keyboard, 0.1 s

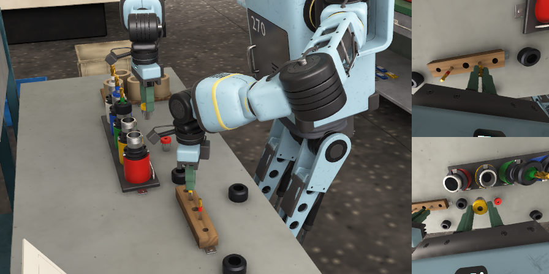R -156 536 1167, -1 100 0, -40 0 92, 31. L -37 649 959, -1 100 0, 9 0 100, 9. Base. Camera 727, 0 48 88, 100 0 0

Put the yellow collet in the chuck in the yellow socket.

R> a13 r3 w3 e1 x9 L> x8
